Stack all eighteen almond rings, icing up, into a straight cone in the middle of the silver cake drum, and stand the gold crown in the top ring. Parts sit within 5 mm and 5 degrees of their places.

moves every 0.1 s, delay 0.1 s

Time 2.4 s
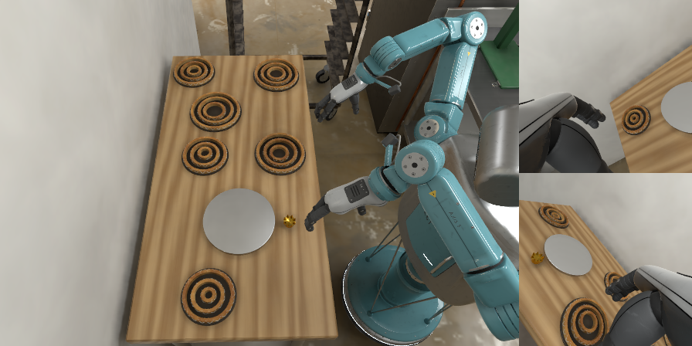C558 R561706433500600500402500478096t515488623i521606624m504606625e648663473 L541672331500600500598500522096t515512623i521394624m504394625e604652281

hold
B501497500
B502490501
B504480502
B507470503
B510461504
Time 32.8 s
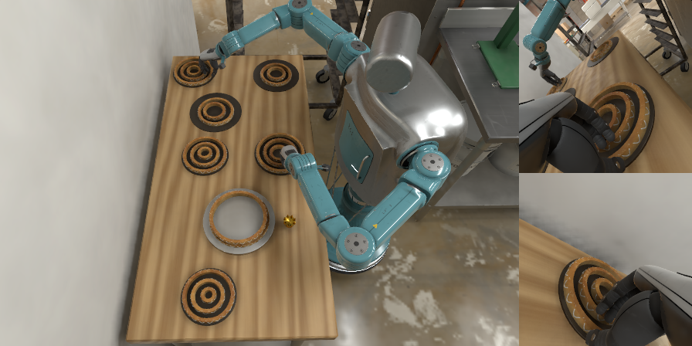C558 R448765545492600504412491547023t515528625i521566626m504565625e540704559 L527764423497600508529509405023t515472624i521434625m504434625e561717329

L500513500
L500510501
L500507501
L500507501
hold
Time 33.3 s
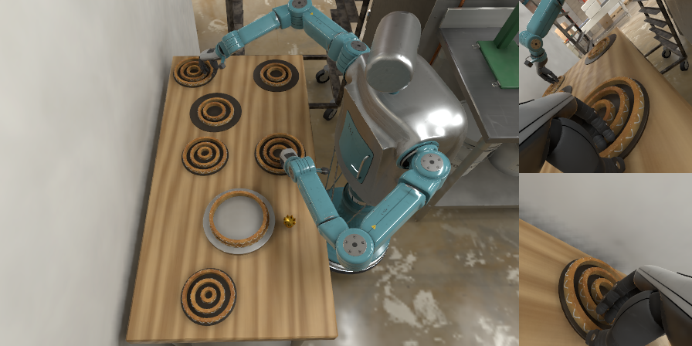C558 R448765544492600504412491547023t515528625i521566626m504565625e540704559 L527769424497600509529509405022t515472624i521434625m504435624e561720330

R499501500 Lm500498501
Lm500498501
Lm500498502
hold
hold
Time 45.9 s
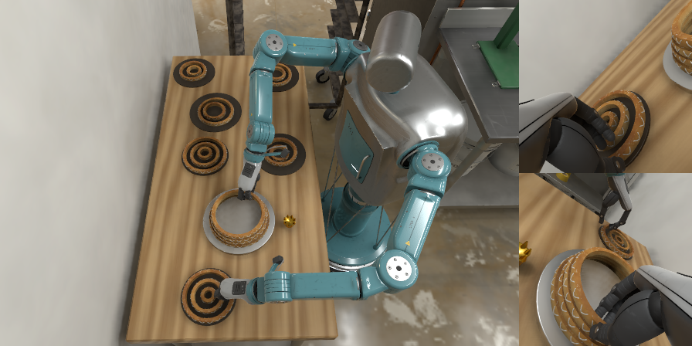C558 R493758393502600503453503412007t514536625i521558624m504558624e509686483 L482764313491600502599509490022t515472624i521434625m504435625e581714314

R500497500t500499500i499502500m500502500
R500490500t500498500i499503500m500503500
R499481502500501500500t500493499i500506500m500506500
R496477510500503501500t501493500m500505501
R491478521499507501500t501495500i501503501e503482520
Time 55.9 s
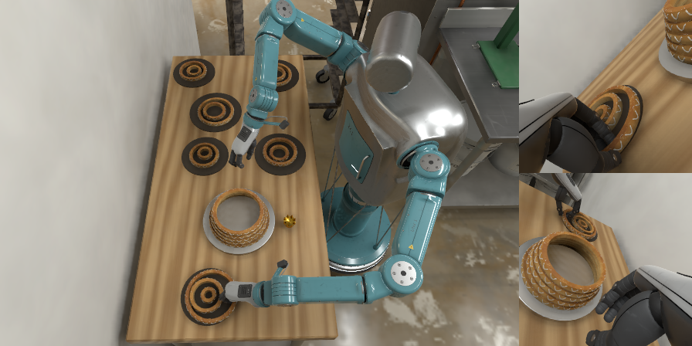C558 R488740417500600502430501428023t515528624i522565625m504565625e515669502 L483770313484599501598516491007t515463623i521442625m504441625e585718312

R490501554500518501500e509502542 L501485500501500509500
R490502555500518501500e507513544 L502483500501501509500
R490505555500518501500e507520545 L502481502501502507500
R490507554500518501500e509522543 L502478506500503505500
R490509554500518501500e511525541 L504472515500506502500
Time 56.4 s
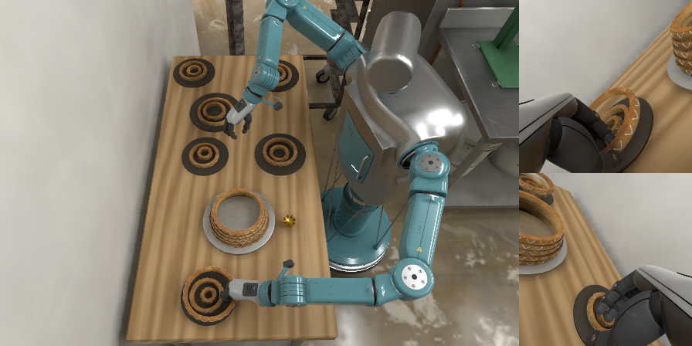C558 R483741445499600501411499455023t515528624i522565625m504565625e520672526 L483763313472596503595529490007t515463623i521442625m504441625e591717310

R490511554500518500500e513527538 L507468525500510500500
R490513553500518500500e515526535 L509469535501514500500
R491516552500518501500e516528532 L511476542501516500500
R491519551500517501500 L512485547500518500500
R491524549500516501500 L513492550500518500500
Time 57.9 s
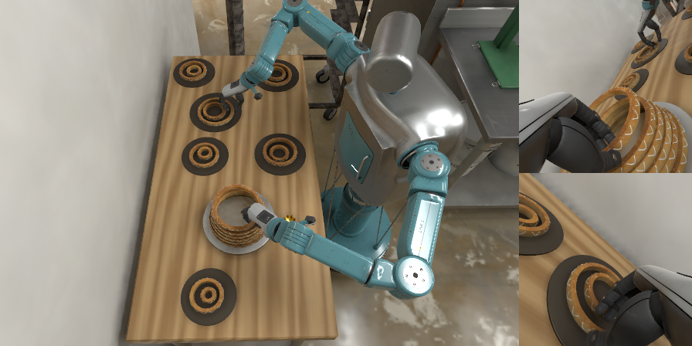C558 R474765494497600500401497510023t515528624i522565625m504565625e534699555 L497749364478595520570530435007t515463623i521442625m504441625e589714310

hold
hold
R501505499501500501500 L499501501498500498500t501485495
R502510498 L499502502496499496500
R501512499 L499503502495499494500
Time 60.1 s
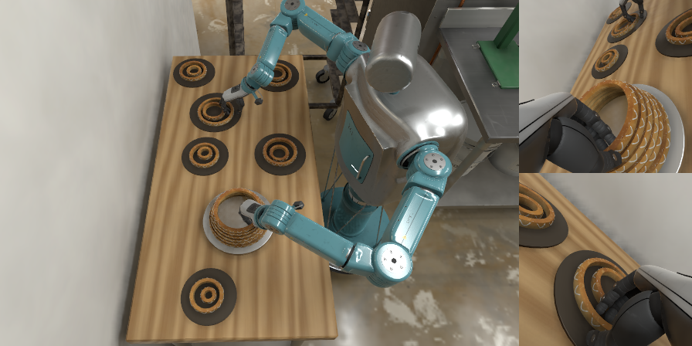C558 R474770493496600501401496510023t515528624i522565625m504566625e533701554 L497752364503600498573497432007t515464624i521443625m505442624e576708316

R502503500m500495500 L499499501i500499500m499499500
R502503500500500498500t500504500i500497500m500495500 Lt500501500i500498500m500498500
R502502501t500503500i500501500m500495500 L500494500t500501500i500497500m500497500e500494500
R501502501t500503500m500495500 L500487500t500502500i500497500m500497500e500491500
Rt500504500m500501500 L502476499t500509500i500491500m500491500e501488499
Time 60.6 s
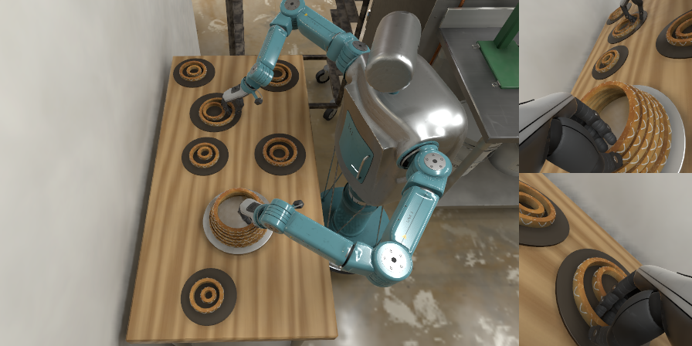C558 R475770493498600501401498510011t515534624i522561625m504559626e533701554 L497750364503600498573496432012t515467624i521440625m504440624e575708316

Rt500503499i499497499m500499499 L505466497t500514500i500486501m500486501e503486498
Rt501509497i499492498m500497498 L512460493t500518500i500482501m500482501e509483495
Rt501513495i499489497m500493497 L520459489501500500500t500519500i500481501m500481501
Rt501514495 L528462484t500519500i500481500m500481500
L534466481501500501500t500519500i500481500m500482500
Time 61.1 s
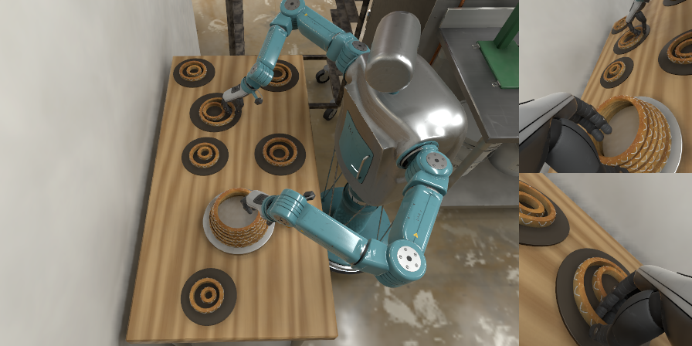C558 R475770493498600501401498510007t515536624i521558625m504559625e533701554 L503732361502600498573497432055t515488624i521418626m504417626e579700314

R500498500500500502500 L538473479t500518500i500483500m500482500
R501492500500500505500 L541479477t500514499i500490500m500487500
R501485499501500507500 L541487477501500500500i500494499
R501481498501499507500 L539496478
R503481490501496505500 L530504483
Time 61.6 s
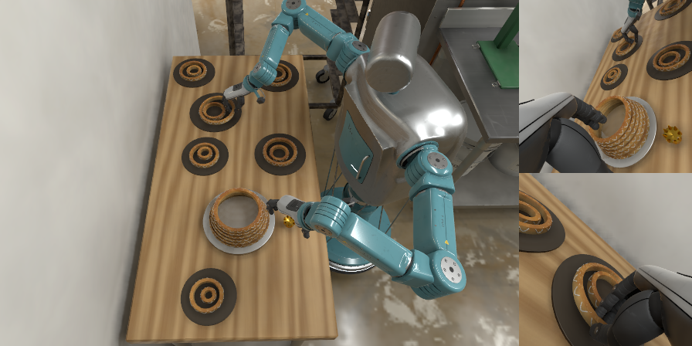C558 R475766493491600502401491510007t515537623i521558625m504559625e534701555 L523720349500600499573500432096t515510624i521398625m504396626e598698307

R505482477500492502500 L518510490500500500500
R506482463500488501500 L508510495
R507483453500485500500e479486479 L503506498
R509484447500482500500e477484475
R509484445500481500500e477483472
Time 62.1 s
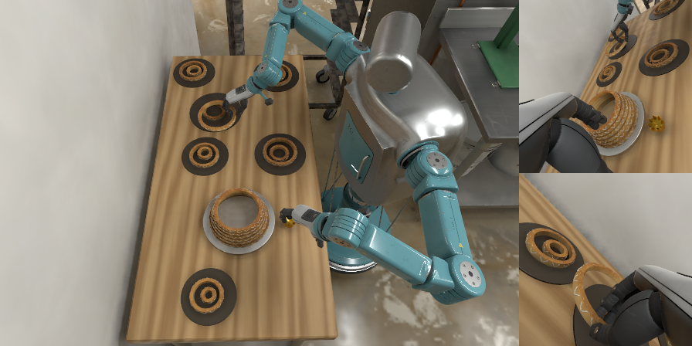C558 R478756477487599500401487491007t515537623i521558625m504559625e529697550 L530723345500600500573500432096t515510624i521398626m504396626e609700305

R509484444499482500500t501512496i500491497e478484470
R509484444499482500500
R510485445499482500500
R510485445500482500500
R509485445500481501500e484487464
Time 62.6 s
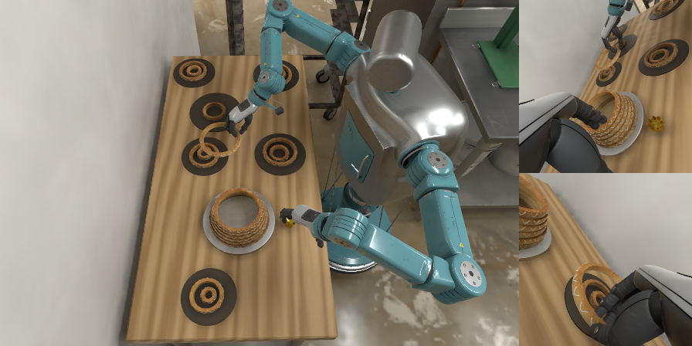C558 R483748447488599495410487459007t515537623i521558625m504559625e518690534 L530724345500600500573500432096t515510624i521398626m504396626e609700305

R509485444499481501500e488486464
R509486444499482500500e489489462
R509488444499482500500e490493460
R510492444499481500500e492496459
R510495443499481501500e493499458
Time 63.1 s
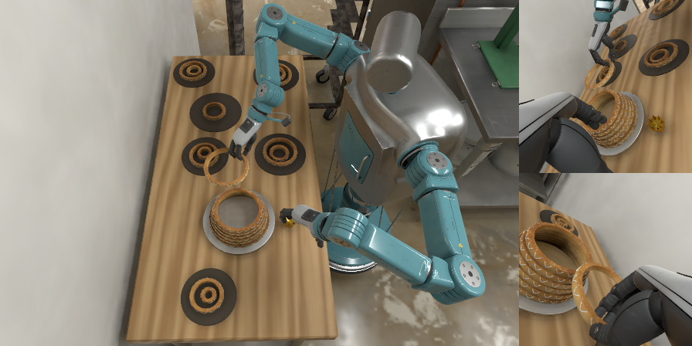C558 R487742418490599492428487432007t515537623i521558625m504559625e511684513 L530723345500600500573500432096t515510624i521398626m504396626e609700305

R509499445499482501500e495502457
R508503449499483500500
R506507460499486500500
R504510474499491500500
R501510487499496500500
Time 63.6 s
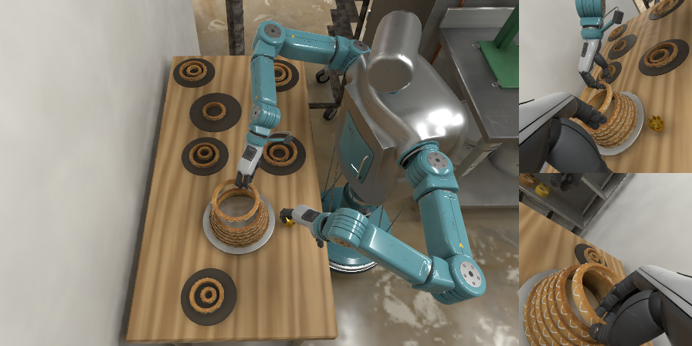C558 R492743393493599489451487414007t515537623i521558625m504559625e508685492 L530724345500600500573500432096t515510624i521398626m504396626e609700305

hold
R500501500500500501500
hold
Rt500511496i499491496
R499501500499500500500
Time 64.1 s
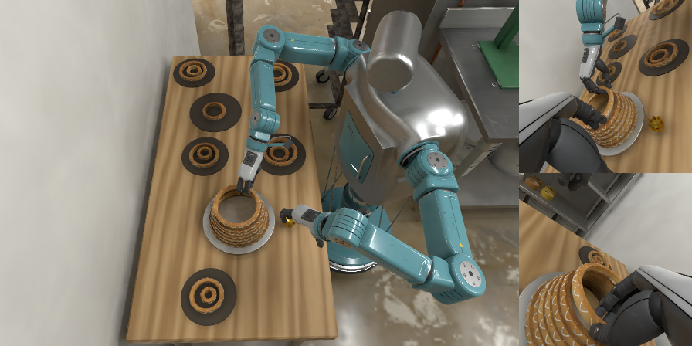C558 R492745391493599489453487413007t515537623i521558625m504559625e508687489 L530724345500600500573500432096t515510624i521398626m504396626e609700305

R500505500498499499500
R501509499497499498500
R500508499500500497500
R499504499503500497500
R499501499505500497500
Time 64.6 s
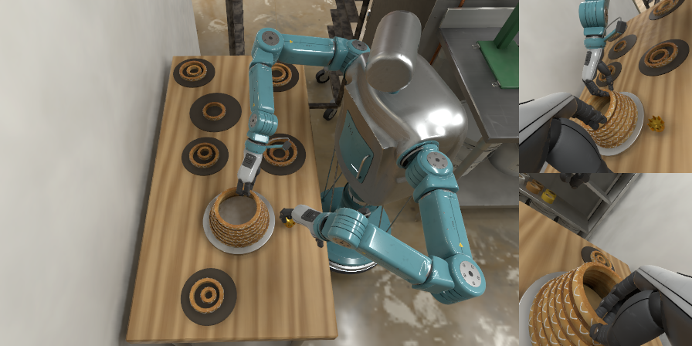C558 R492748390496599487453487413007t515536623i520558624m504559625e507690490 L530724345500600500573500432096t515510624i521398626m504396626e609700305

R500501498505500497500
R500501498505500497500e502496489
R500501499504500498500
R500501500504500498500
R500501500503500498500
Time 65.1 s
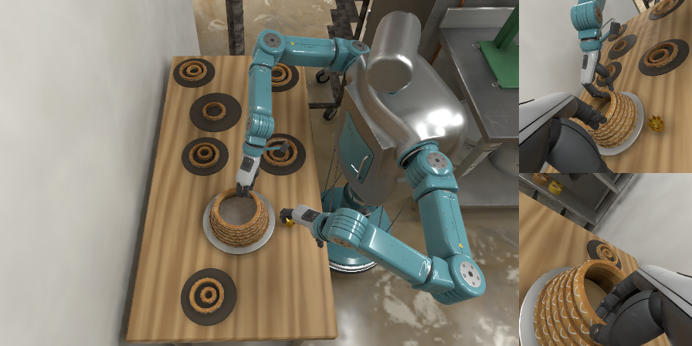C558 R492748390501600496453497412007t515536623i520557624m504558625e508688485 L530724345500600500574500432096t515510624i521398626m504396626e609700305

R500500500502500499500
R500500500
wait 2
Rt500506498i500496499m500498499
Rt500501500i500500501m500499500
R500499500t500499500i500501500m500501500
R500498500t500499500i500502500m500502500
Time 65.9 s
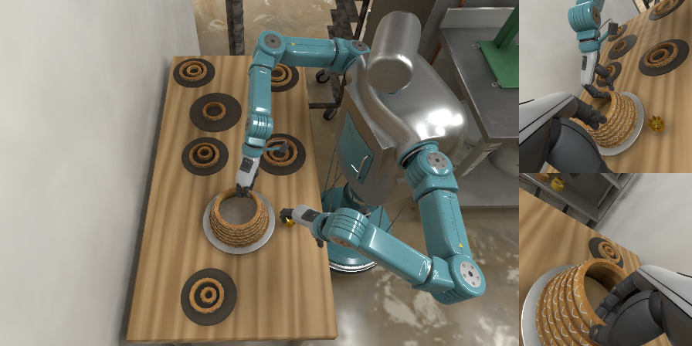C558 R492748390502600498452499412009t515535624i520558625m504558625e508688484 L530724345500600500573500432096t515510624i521398626m504396626e609700305

R499491500t500498500i500502500m500503500
R500482502t500498500i500503500m500503500
R501478510500498500500t500496500i500504500m500505500
R502479521500496500500t500496500i500504500
R503483536500494500500i500504500m500503500e500490538
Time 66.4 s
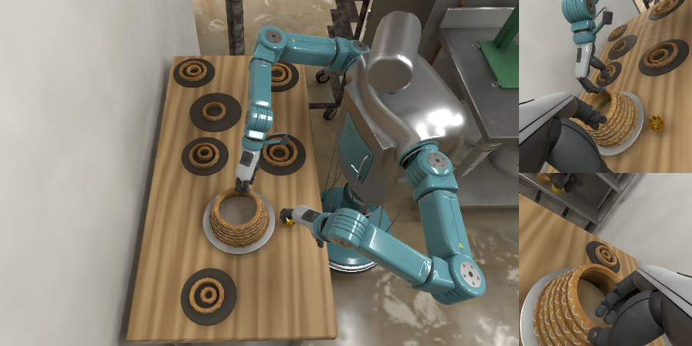C558 R492741393502600498454499411017t515531624i520562625m504563625e508686486 L530724345500600500573500432096t515510624i521398626m504396626e609700305

R504485547500492500500t500498500e501493549
R506489554500491500500e502500555
R506493555500490499500e505506556
R506495556500490499500e509508555
R506497556500490500500e513510554
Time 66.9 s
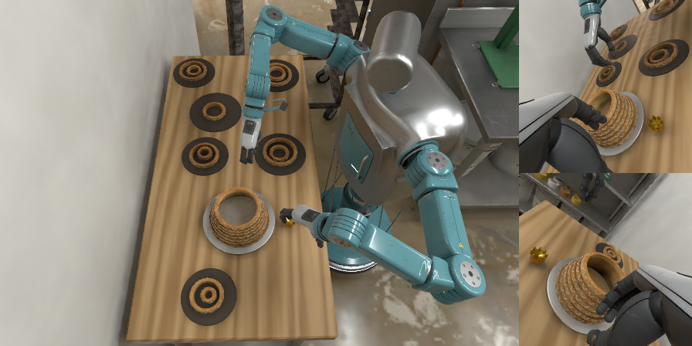C558 R495735418502600498468498405022t515529624i520565625m504565625e510684511 L530724345500600500573500432096t515510624i521398626m504396626e609700305

R506499557500490500500t501499500e517512552 L500500500
R505500556501490499500e520515549
R505500556501490499500e523516546
R506501556500490500500i501501501e527515544
R506502557500490500500e530514541
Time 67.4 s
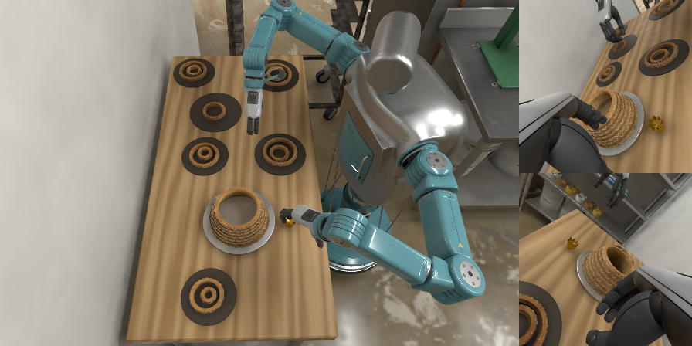C558 R498734447502600497485498401022t515528624i520565625m504565625e520691538 L530724345500600500573500432096t515510624i521398626m504396626e609700305

R505503557501490500500e531514536
R505504556501490499500e532515533
R506505556500490499500e533514529
R505505556500490500500
R505506557501490500500
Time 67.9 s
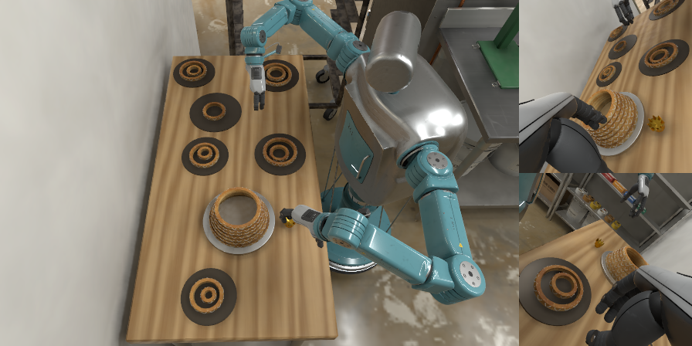C558 R501736476502600497503497400023t515528624i521566626m504565625e537698557 L530724345500600500573500432096t515510624i521398626m504396626e609700305

R505507557501490499500
R505507556500490499500
R505508556500490500500
R505509556501490500500
R506510556501490500500
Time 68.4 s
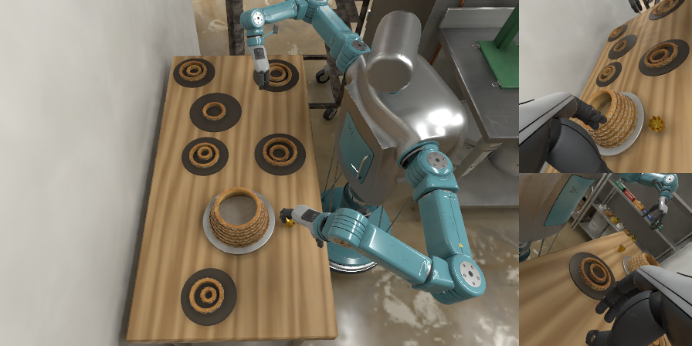C558 R504739505501600496520496402023t515528624i521566626m504565625e553704566 L530724345500600500573500432096t515510624i521398626m504396626e609700305

R505511556501491500500
R505512556501491500500
R505514555501490500500e510505504
R505516555501490500500e507506502 Le501498501
R505517554501491499500
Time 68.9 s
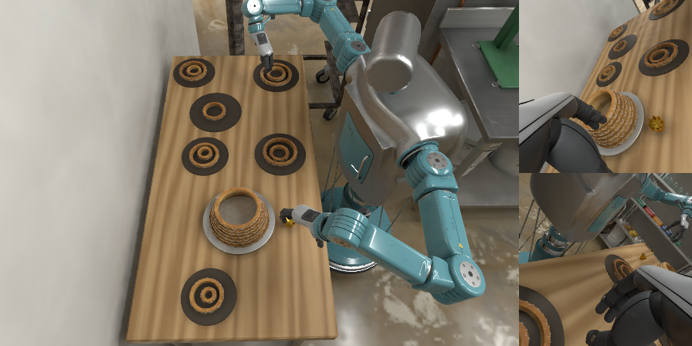C558 R507745533501600497537496407023t515528624i521566626m504565625e562706569 L530724345500600500573500432096t515510624i521398626m504396626e609700305

R505520553501491500500
R506524551501491500500
R505529546501492500500
R504532539501493499500
R502529525501495500500
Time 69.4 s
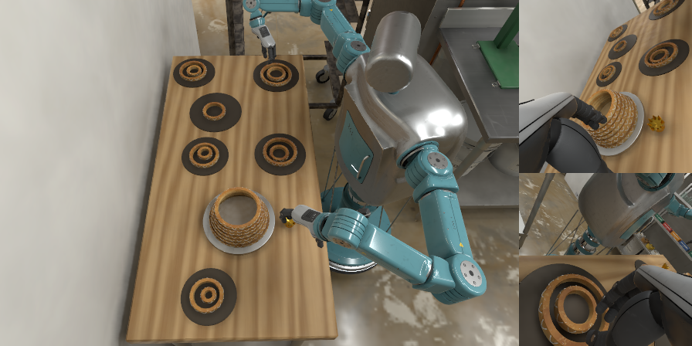C558 R510757558501600496550496414023t515528624i521566626m504565625e563707569 L530724345500600500573500432096t515510624i521398626m504396626e609700305

R501523513
R500513505
hold
hold
hold
R500504500
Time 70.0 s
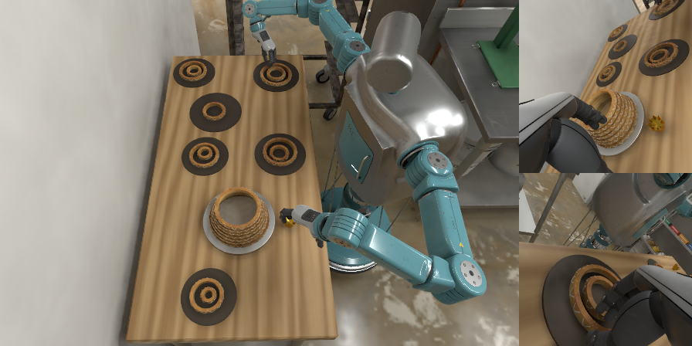C558 R511765564501600497553497415023t515528624i521566626m504565625e560707568 L530724345500600500573500432096t515510624i521398626m504396626e609700305

R500509500501500499500
R500510499
R500508499500500500500
R501507499
R501506499
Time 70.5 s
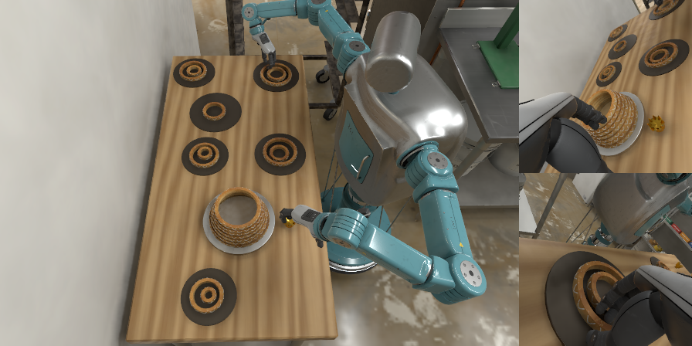C558 R511769563502600498553497415023t515528624i521566626m504565625e559707568 L530724345500600500573500432096t515510624i521398626m504396626e609700305

hold
R500503500m500502501
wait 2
R499503501t500503501i500494500m500497501
R499503502502500500500
R499503502502500501500t500504500i500494499m500496500
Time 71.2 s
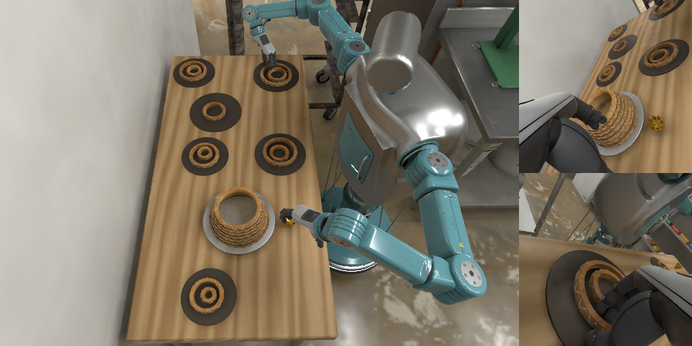C558 R511770563502600496553496415022t515528624i521565626m504564625e559707568 L530724345500600500573500432096t515510624i521398626m504396626e609700305

R499503502502500501500t500505500i500493500m500495500
Rt500505500m500495500
Ri500495500m500495500
R500502500t500501500i500499499m500495500
Rt500505498i499496498m500499499
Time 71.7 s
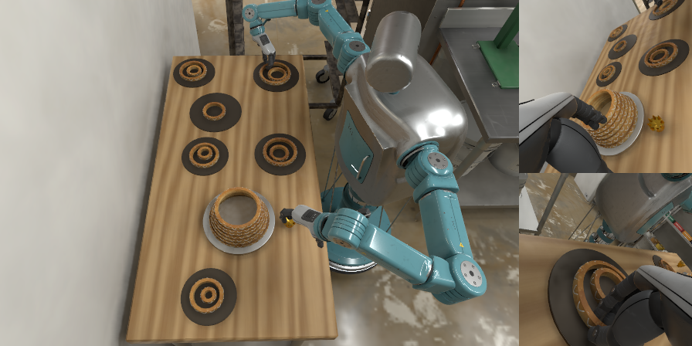C558 R511770564501600499553499415009t515533625i522557626m504558626e560707568 L530724345500600500573500432096t515510624i521398626m504396626e609700305

Rt501511496i499492497m500498498
Rt501517494i499489496m501496497
Rt501517495
R500501500t501516495i499489496
R500495500497500498500
R499489501495500496500
R499484500494500496500
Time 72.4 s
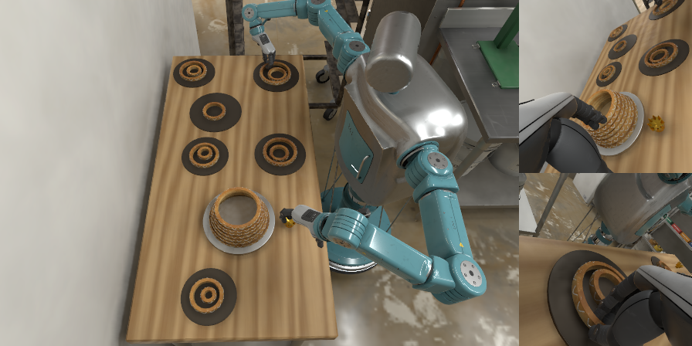C558 R511769564503600496553496415007t515535624i521555625m505557625e559707568 L530724345500600500573500432096t515510624i521398626m504396626e609700305

R499482496494501497500
R498483485496501498500
R495485472499502499500
R494487458500504499500
R493489449499505500500
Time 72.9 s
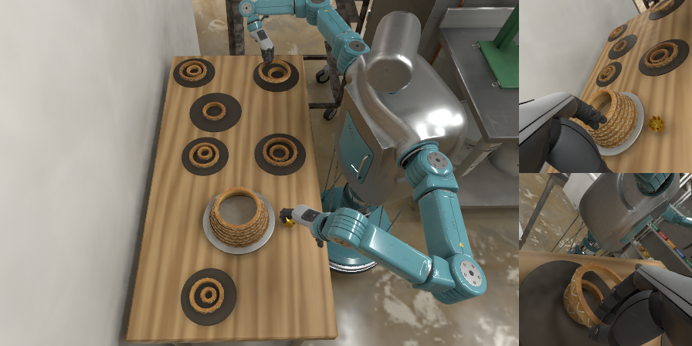C558 R509760556506599490550489414007t515535624i521555626m505557625e558706568 L530724345500600500573500432096t515510624i521398626m504396626e609700305

R492490445499505500500
R491490444499505500500
R492490443499505500500
R492490443499505500500
R492491443499505500500
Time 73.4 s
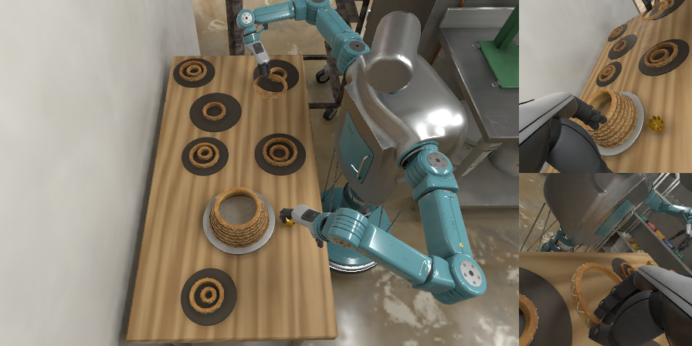C558 R505755527506599490543488410007t515535624i521555626m505557625e557706567 L530724345500600500573500432096t515510624i521398626m504396626e609700305

R491491444499505500500
R491491444499505500500
R491490443499506500500e476494489
R492491443498506500500e474491487
R492490443498505501500
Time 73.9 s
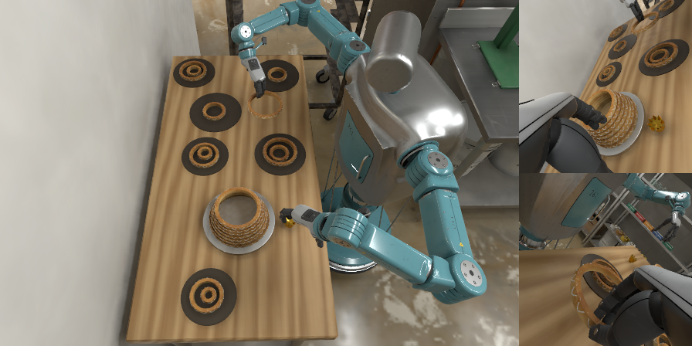C558 R500750498505599489534488407007t515535624i521555626m505557625e546704563 L530723345500600500573500432096t515510624i521398626m504396626e609699305

R491491443499505501500
R491491443499505500500t503515495m500495498
R491491443499505500500e468490473
R491490443499505501500e470489472
R491490443499505501500e471489469
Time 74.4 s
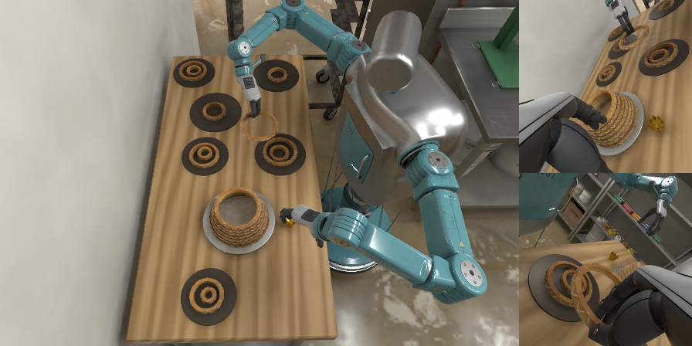C558 R496745469504599488526488404007t515535624i521555626m505557625e531700552 L530724345500600500573500432096t515510624i521398626m504396626e609699305

R491491444499505500500e472487465
R491490443499506500500
R491490443499506501500
R491491443499505501500
R490492443499505501500e480490454
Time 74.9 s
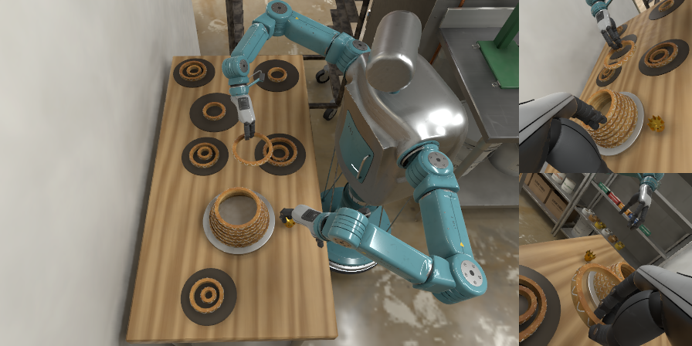C558 R491740439503599488517487402007t515535624i521556626m505557625e517693534 L530724345500600500573500432096t515510624i521398626m504396626e609699305

R491493443499505500500e484488453
R491494443499505501500e487488450
R490496442499505501500
R490499443499506501500
R491502447499505501500
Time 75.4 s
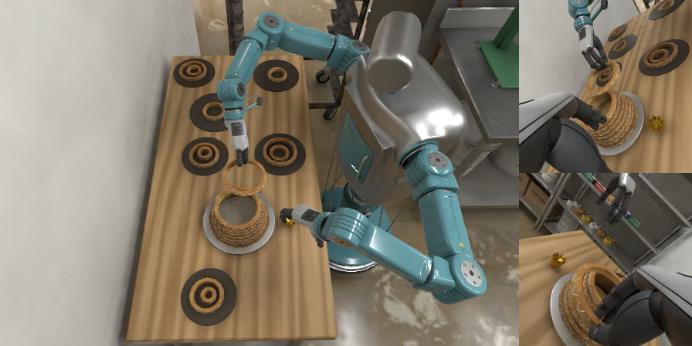C558 R487737410502599487509487401007t515535624i521556626m505557625e508688508 L530723345500600500574500432096t515510624i521398626m504396626e609699305

R492505453499505501500
R494509466
R496510480500502501500e501504480
R497507492e501500491
R499503498
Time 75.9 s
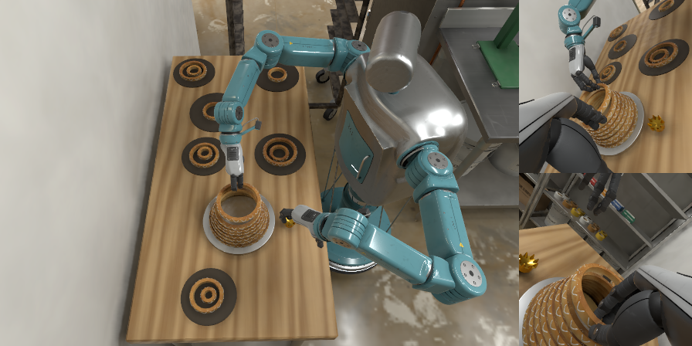C558 R484741392501599487503487401007t515535624i521556626m505557625e507691488 L530724345500600500573500432096t515510624i521398626m504396626e609700305

hold
hold
hold
R498505497500500499500
R496509495502501497500
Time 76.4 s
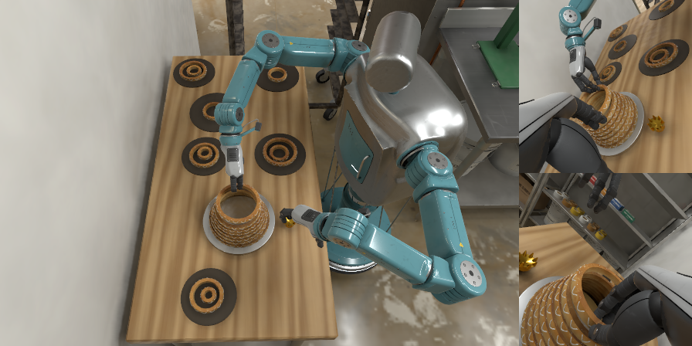C558 R484741392501599487503487401007t515535624i521556626m505557625e507690488 L530724345500600500573500432096t515510624i521398626m504396626e609700305

R498508496504501498500
R499504497505500500500
R500502499506500501500
R500502499506500500500
R500501499505500500500
